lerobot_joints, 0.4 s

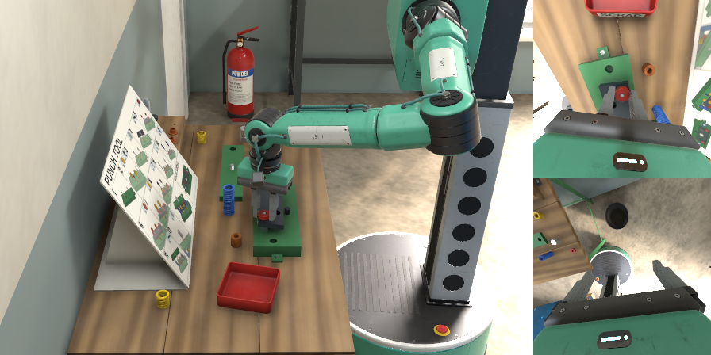R joints 113 54 -92 118 -71 98 -115, 477 -241 336, 0 0 -100, 0 -100 0, 110. L joints 36 89 -52 111 83 -75 97, 434 535 76, 0 0 -100, 96 -27 0, 26. Torso joints 651. Base. Camera 346 1793 962, 6 -84 -53, -100 -8 2
{"right_j1.pos": 112.6, "right_j2.pos": 54.5, "right_j3.pos": -92.0, "right_j4.pos": 117.8, "right_j5.pos": -70.7, "right_j6.pos": 98.2, "right_j7.pos": -115.5, "right_grip.pos": 100, "left_j1.pos": 36.1, "left_j2.pos": 89.1, "left_j3.pos": -52.0, "left_j4.pos": 110.8, "left_j5.pos": 83.3, "left_j6.pos": -75.5, "left_j7.pos": 96.7, "left_grip.pos": 24, "t1.pos": 651.1, "forward.pos": 0.0, "left.pos": 0.0, "turn_left.pos": 0.0}

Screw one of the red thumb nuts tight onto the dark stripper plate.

{"right_j1.pos": 112.6, "right_j2.pos": 54.4, "right_j3.pos": -92.0, "right_j4.pos": 117.8, "right_j5.pos": -70.7, "right_j6.pos": 98.2, "right_j7.pos": -115.5, "right_grip.pos": 100, "left_j1.pos": 35.1, "left_j2.pos": 89.1, "left_j3.pos": -51.0, "left_j4.pos": 110.8, "left_j5.pos": 83.3, "left_j6.pos": -75.3, "left_j7.pos": 40.5, "left_grip.pos": 0, "t1.pos": 651.1, "forward.pos": 0.0, "left.pos": 0.0, "turn_left.pos": 0.0}
